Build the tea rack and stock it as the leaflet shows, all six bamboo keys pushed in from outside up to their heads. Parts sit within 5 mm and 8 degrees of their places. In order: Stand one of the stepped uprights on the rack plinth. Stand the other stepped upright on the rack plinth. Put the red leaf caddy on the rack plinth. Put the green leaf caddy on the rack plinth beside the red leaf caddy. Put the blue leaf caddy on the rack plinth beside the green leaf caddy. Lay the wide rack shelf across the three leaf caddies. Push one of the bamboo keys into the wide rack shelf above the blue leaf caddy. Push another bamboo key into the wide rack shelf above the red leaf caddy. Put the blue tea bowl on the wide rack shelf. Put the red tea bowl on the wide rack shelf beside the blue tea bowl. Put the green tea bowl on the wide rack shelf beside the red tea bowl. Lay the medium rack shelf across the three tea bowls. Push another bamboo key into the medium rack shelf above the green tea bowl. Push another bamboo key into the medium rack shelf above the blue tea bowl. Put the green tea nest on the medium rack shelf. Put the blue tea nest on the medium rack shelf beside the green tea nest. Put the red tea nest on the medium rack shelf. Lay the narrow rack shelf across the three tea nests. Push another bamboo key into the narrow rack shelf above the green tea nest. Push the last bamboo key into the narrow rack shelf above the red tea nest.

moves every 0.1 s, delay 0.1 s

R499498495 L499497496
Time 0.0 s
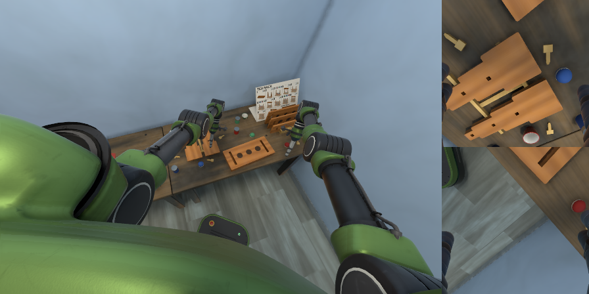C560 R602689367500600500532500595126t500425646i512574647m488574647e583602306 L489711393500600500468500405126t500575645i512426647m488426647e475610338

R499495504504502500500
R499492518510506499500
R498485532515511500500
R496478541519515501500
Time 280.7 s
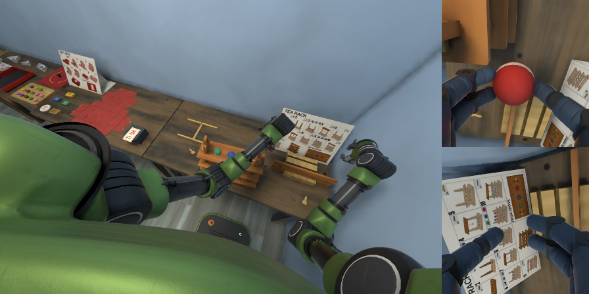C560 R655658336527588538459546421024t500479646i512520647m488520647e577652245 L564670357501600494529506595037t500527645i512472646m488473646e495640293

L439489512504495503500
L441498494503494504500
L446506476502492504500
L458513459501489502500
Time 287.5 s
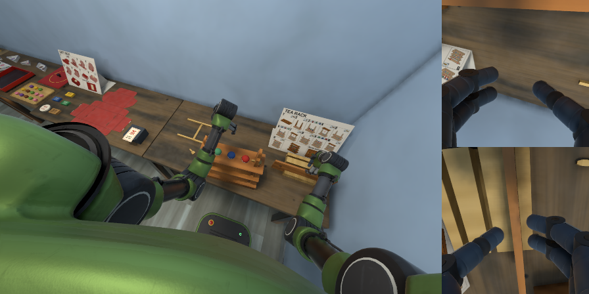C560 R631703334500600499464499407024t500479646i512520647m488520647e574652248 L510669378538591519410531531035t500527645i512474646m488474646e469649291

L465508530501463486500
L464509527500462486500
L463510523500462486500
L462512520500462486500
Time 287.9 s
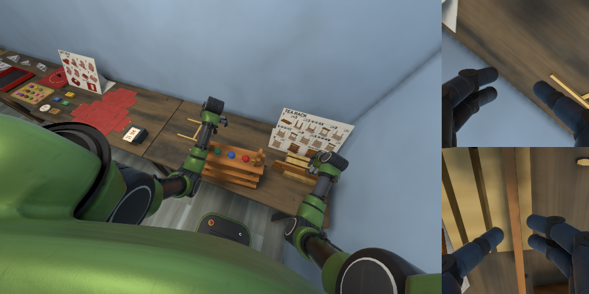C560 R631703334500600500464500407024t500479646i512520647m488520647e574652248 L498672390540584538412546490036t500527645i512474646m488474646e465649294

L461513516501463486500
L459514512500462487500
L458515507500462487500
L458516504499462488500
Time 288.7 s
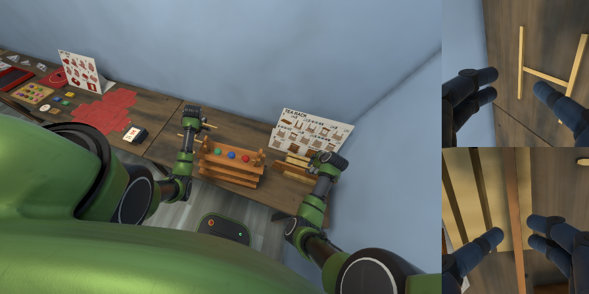C560 R631703334500600500464500407024t500479646i512520647m488520647e574652248 L469683396515574566472567431036t500527645i512474646m488474646e457651289

L459517493500461489500
L459518491500462489500
L459517490501462489500
L460517488501461489500
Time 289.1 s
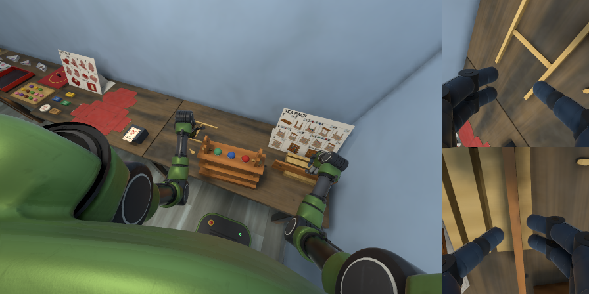C560 R631703334500600500464500407024t500479646i512520647m488520647e574652248 L454689394493573568515568428036t500527645i512474646m488474646e454653285

L461516488502461489500
L461515487502461489500
L462515486502462489500
L463514486503462489500
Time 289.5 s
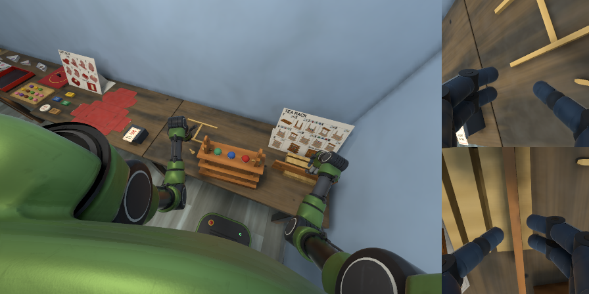C560 R631703334500600500464500407024t500479646i512520647m488520647e574652248 L440695390472575561555564447036t500527645i512474646m488474646e452654280

L463514486503462489500
L463513486504461489500
L464513486504462489500
L465513485505462489500
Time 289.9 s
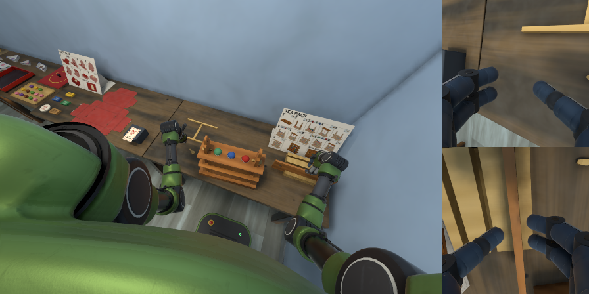C560 R631703334500600500464500407024t500479646i512520647m488520647e574652248 L426700385457577546581556482036t500527645i512474646m488474646e450654277

L466512484505462489500
L467511485506463489500
L471509486505468490500
L476508489505474492500
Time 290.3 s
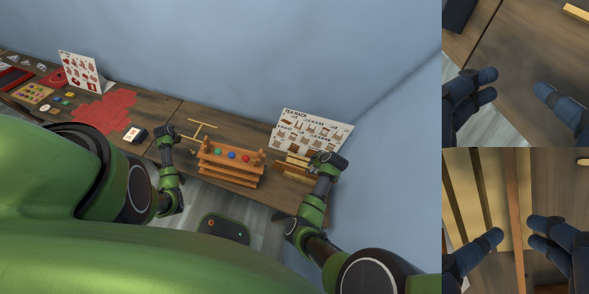C560 R631703334500600500464500407024t500479646i512520647m488520647e574652248 L414705379450582530587544524036t500527645i512474646m488474646e449655275

L485505493503484495500
L493502496
hold
hold
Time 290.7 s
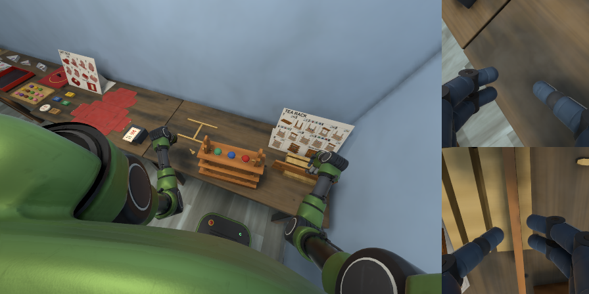C560 R631703334500600500464500407024t500479646i512520647m488520647e574652248 L409707377451584523583538541036t500527645i512474646m488474646e449655275

hold
hold
L501499499
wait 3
R500505499 L500499499
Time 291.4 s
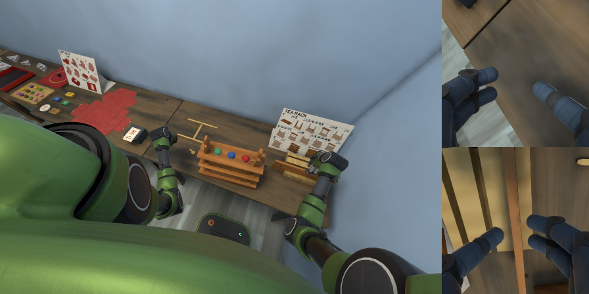C560 R631703334500600500464500407024t500479646i512520647m488520647e574652248 L409707377450584523583538541036t500527645i512474646m488474646e449655274

R500512499
R500521499
R500526499
R499530499
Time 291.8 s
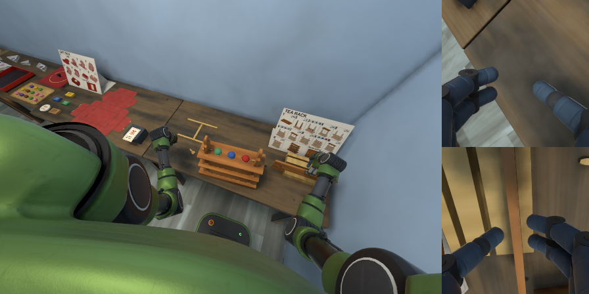C560 R631707334500600499464500407024t500479646i512520647m488520647e574652248 L409707377450584523583538541036t500527645i512474646m488474646e449655274

R500531499
R500530499
R500527499
R499518498
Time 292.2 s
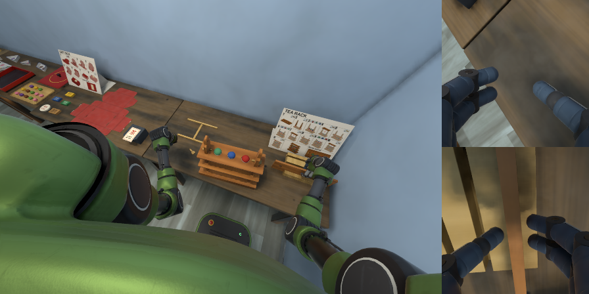C560 R631718335500600499464499407024t500479646i512520647m488520647e575651249 L409707377450584523583538541036t500527645i512474646m488474646e449655274

hold
hold
R500500499
hold
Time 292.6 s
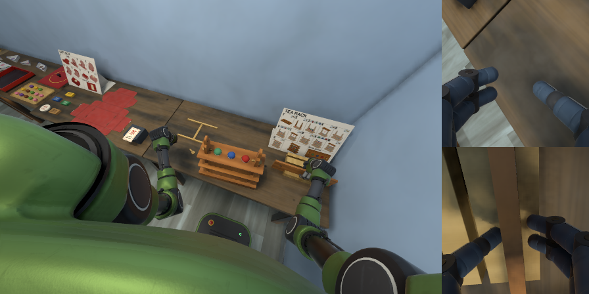C560 R631723334500600500464500407024t500479646i512520647m488520647e575651249 L409707377450584523583538541036t500527645i512474646m488474646e449655274

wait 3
Rt500505500i500495500m500495500
hold
Rt500505500i500495500m500495500
Rt500505500i500495500m500495500
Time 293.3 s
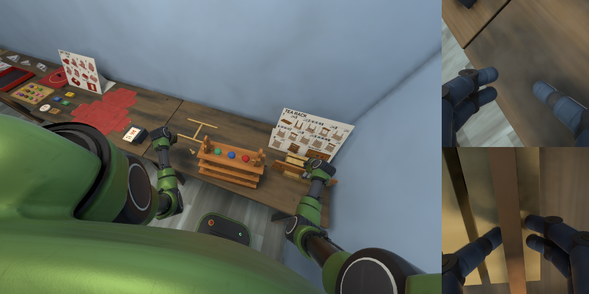C560 R631723334500600500464500407017t500482646i512517647m488517647e575651249 L409707377450584523583538541036t500527645i512474646m488474646e449655274

Rt500505500i500495500m500495500
Rt500505500i500495500m500495500
Rt500501500i500499500m500499500
Rt500510495i500492496m500492496
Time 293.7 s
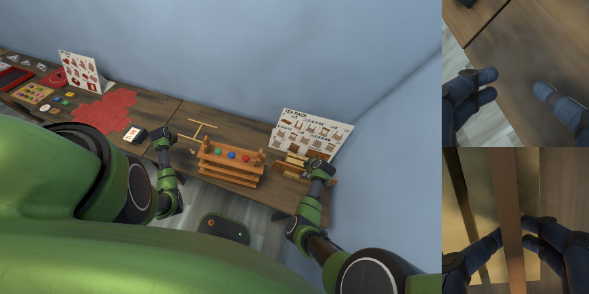C560 R631723334500600500464500407009t500486646i512513647m488513647e575651249 L409707377450584523583538541036t500527645i512474646m488474646e449655274

Rt500520489i500484492m500484492
Rt500527484i500479489m500479489
R500493499t500525485m500480490
R500483499t500524486
R500473500
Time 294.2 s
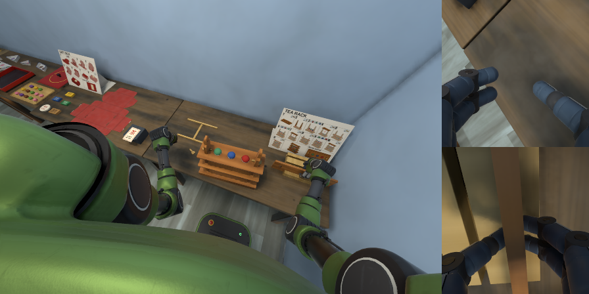C560 R631723334500600499464499407006t500489644i512512646m488512646e575651249 L409707377450584523583538541036t500527645i512474646m488474646e449655274

R500468500
R500466499
R500468499
R500475499
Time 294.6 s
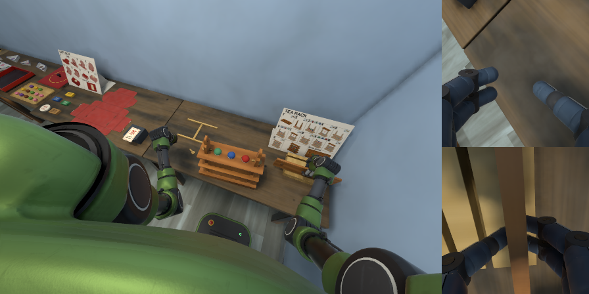C560 R631713334500600500464500407006t500489644i512512646m488512646e574652248 L409707377450584523583538541036t500527645i512474646m488474646e449655274

R500485499
hold
hold
hold
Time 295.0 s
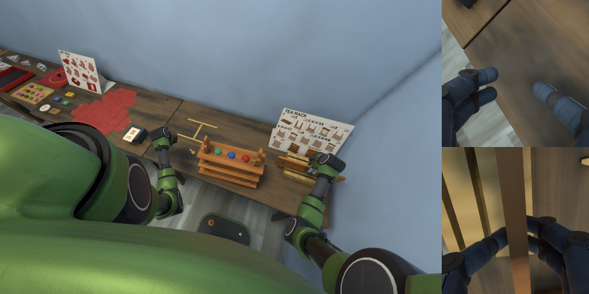C560 R631707334500600500464500407006t500489644i512512646m488512646e574652248 L409707377450584523583538541036t500527645i512474646m488474646e449655274

R493491503498494497500
R485483506495487493500
R477475509492480488500
R472471510490476486500
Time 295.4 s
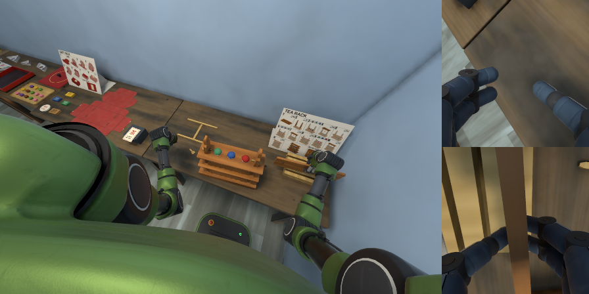C560 R628704336505600496473498404006t500489644i512512646m488512646e573652248 L409707377450584523583538541036t500527645i512474646m488474646e448655274

R469469511490474485500
R468468511490474485500
R468467511490474484500
R468466511490474484500
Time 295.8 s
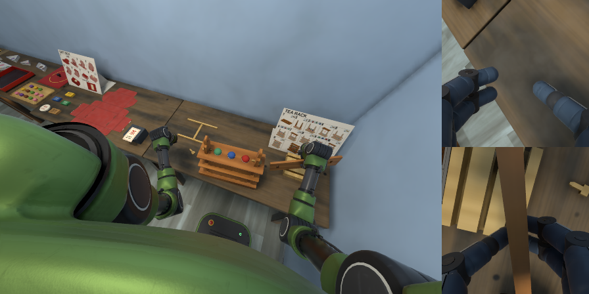C560 R619694339526596489502488401006t500489644i512512646m488512646e569652250 L409707377450584523583538541036t500527645i512474646m488474646e449655274

R467465510491474484500
R465465509492474484500t500523488i500479490m500479490
R464464509492474483500
R463463509492474482500
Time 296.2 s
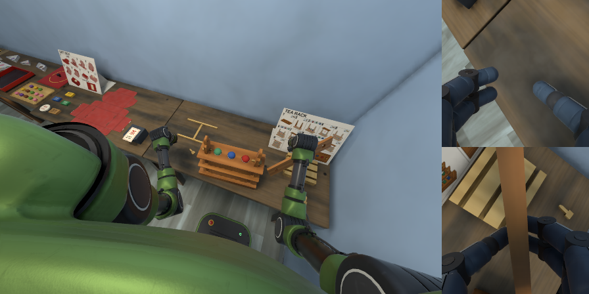C560 R607682343549587492530475408006t500489644i512512646m488512646e565652251 L409707377450584523583538541036t500527645i512474646m488474646e449655274

R461462508493474482500
R459462508494474482500
R457461507494474482500
R456461506495475482500
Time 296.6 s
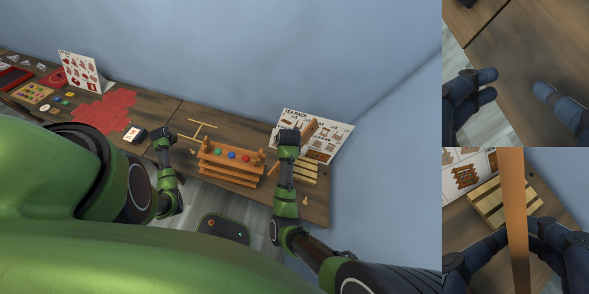C560 R594668347568573504549458424006t500489644i512512646m488512646e560652251 L410707377450584523583538541036t500527645i512474646m488474646e449655274

R455462505495475481500
R455464504496475481500
R456468502496475480500
R458471500496476480500
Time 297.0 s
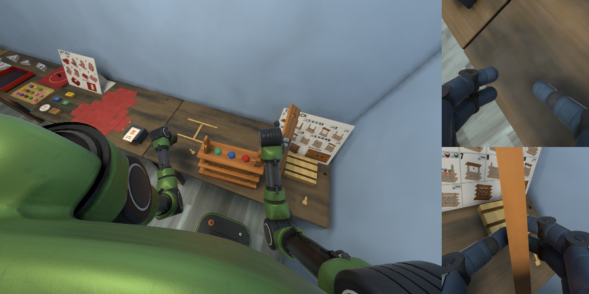C560 R578655349579557524559442444006t500489644i512512646m488512646e555652250 L410707377450584523583538541036t500527645i512474646m488474646e449655274

R460476498495476480500
R461478497495476479500
R461482496495476479500
R461483495495477479500
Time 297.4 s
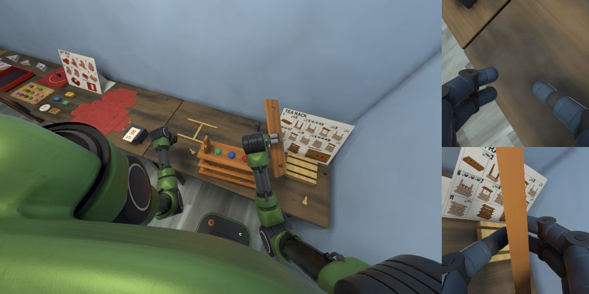C560 R564646350581538545555424465006t500489644i512512646m488512646e552653246 L410707377450584523583538541036t500527645i512474646m488474646e449655274

R461487494495477479500
R459489493495477478500
R457491491496476478500
R454493490497476479500
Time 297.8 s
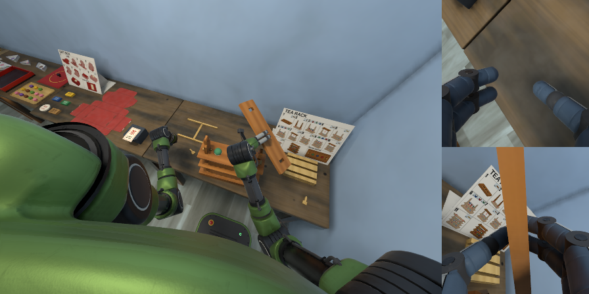C560 R549642348573521566540410484006t500489644i512512646m488512646e550654241 L410707377450584523583538541036t500527645i512474646m488474646e449655274

R451496489498476480500
R448498488499475480500
R446502486501474481500
R446505485503474481500
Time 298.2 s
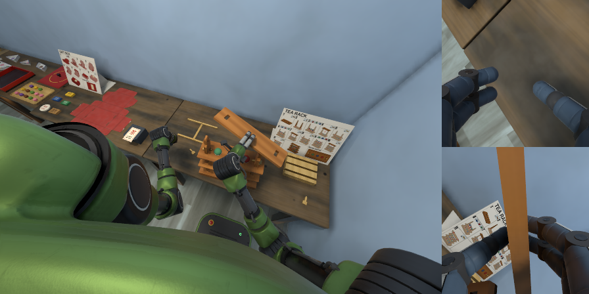C560 R531640345553507585520402495006t500489644i512512646m488512646e551655235 L410707377450584523583538541036t500527645i512474646m488474646e449655274

R456508487504478482500
R469511490505483484500
R484517494504490490500
R494520497502495495500
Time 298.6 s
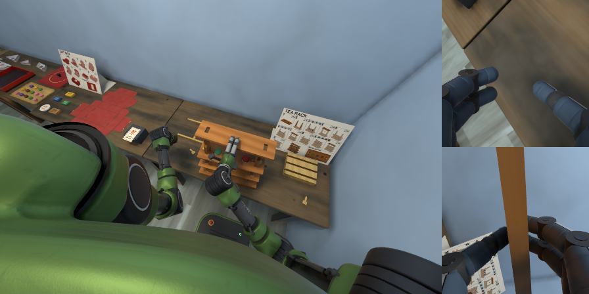C560 R516643342530493595500400493006t500489644i512512646m488512646e555656228 L410707377450584523583538541036t500527645i512474646m488474646e449655275

R499516498
hold
hold
R501499498
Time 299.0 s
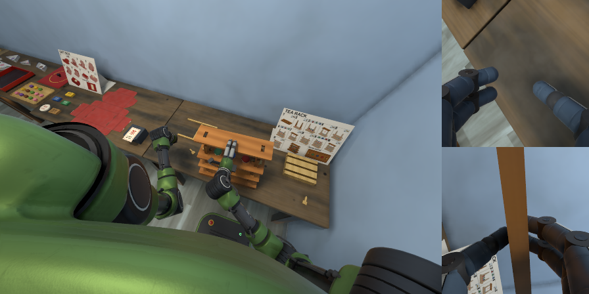C560 R515648342527492596498400492006t500489644i512512646m488512646e557656226 L410707377450584523583538541036t500527645i512474646m488474646e449655274

hold
hold
hold
R501498499
R502498499
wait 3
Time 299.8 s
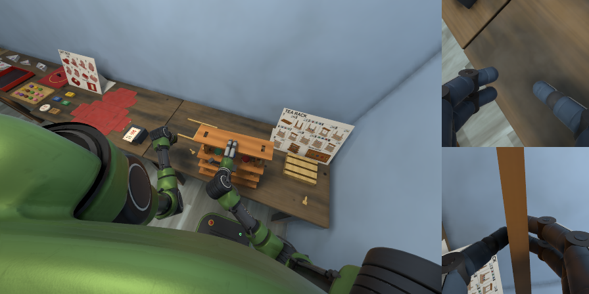C560 R515648342527492596498400492006t500489644i512512646m488512646e557656226 L410707377450584523583538541036t500527645i512474646m488474646e449655274

R500503498
R500507498t500522488i500478489m500479489
R500511498
R501511498
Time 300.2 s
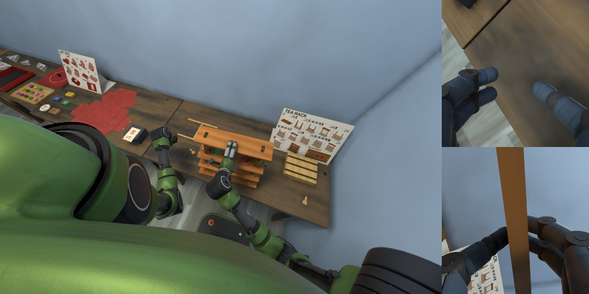C560 R515650342527492596498400492006t500489644i512511646m488511646e558656226 L410707377450584523583538541036t500527645i512474646m488474646e449655274

R501512498
R501512498
R500517499
R501522499
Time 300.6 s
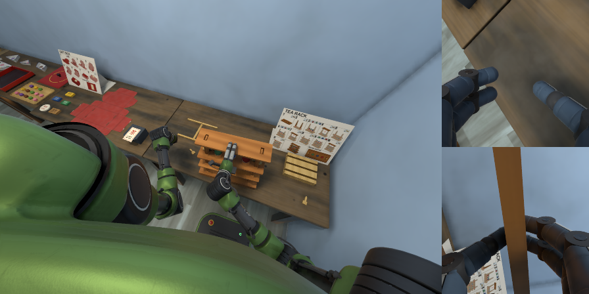C560 R515655341527492596498400492006t500488644i512511646m488511646e558656225 L410707377450584523583538541036t500527645i512474646m488474646e449655274

R501522498
R501518498
R501510498
hold
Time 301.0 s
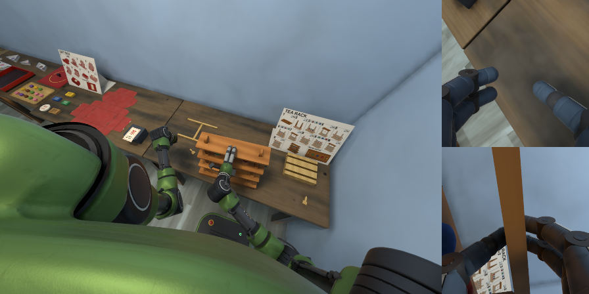C560 R515662341527492596498400492006t500488644i512511646m488511646e559656224 L410707377450584523583538541036t500527645i512474646m488474646e449655274

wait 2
R500500498t500518492i500484493m500484493
Rt500506498i500494498m500495498
Rt500499500i500501500m500501500
R501499499t500498500i500502500m500502500
